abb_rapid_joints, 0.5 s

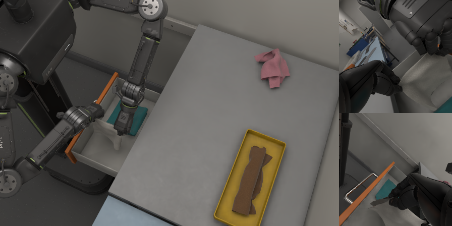R joints 31 54 -71 138 57 -57 -16, 254 -66 901, -4 0 -100, 0 100 0, 0, tips 11 30 105, 20 41 105, 6 43 105, -9 36 47, -18 35 43. L joints 93 14 -129 104 84 -15 2, 378 -66 893, -4 0 -100, 0 100 0, 0, tips 12 -30 106, 19 -41 105, 6 -42 106, -8 -36 47, -18 -35 43. Torso joints 792. Base. Camera 806 -534 2172, -20 42 -88, 91 41 -1
T_ROB_R: MoveAbsJ [31.2,53.8,-70.8,137.7,57.2,-57.3,-15.7], vmax, fine, tool0;
T_ROB_R: g_MoveTo 0.0;
T_ROB_R: Set_thumb [11.1,30.2,105.0];
T_ROB_R: Set_index [19.8,40.6,105.1];
T_ROB_R: Set_middle [6.2,42.5,105.5];
T_ROB_R: Set_ring [-8.9,36.0,46.8];
T_ROB_R: Set_little [-18.3,34.7,42.6];
T_ROB_L: MoveAbsJ [93.1,13.7,-128.8,104.3,84.0,-15.4,1.8], vmax, fine, tool0;
T_ROB_L: g_MoveTo 0.0;
T_ROB_L: Set_thumb [11.9,-30.2,105.5];
T_ROB_L: Set_index [19.4,-41.5,105.4];
T_ROB_L: Set_middle [5.5,-42.3,106.1];
T_ROB_L: Set_ring [-8.5,-36.1,47.2];
T_ROB_L: Set_little [-18.3,-34.9,42.8];
Set_torso [792.3];
Set_base [0.0,0.0,0.0];

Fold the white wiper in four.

T_ROB_R: MoveAbsJ [37.2,60.9,-65.9,134.8,84.8,-60.8,-24.0], vmax, fine, tool0;
T_ROB_R: Set_thumb [14.2,45.3,100.1];
T_ROB_R: Set_index [18.7,36.1,103.4];
T_ROB_R: Set_middle [4.9,37.5,102.3];
T_ROB_R: Set_ring [-9.1,36.2,46.5];
T_ROB_R: Set_little [-17.9,34.7,42.6];
T_ROB_L: MoveAbsJ [80.9,11.1,-115.7,90.8,111.3,-29.8,-23.6], vmax, fine, tool0;
T_ROB_L: Set_thumb [14.1,-45.0,100.7];
T_ROB_L: Set_index [18.1,-35.0,103.0];
T_ROB_L: Set_middle [4.8,-35.1,102.5];
T_ROB_L: Set_ring [-9.0,-35.6,46.8];
T_ROB_L: Set_little [-17.8,-34.1,43.2];
Set_torso [794.0];
Set_base [0.1,0.0,0.0];
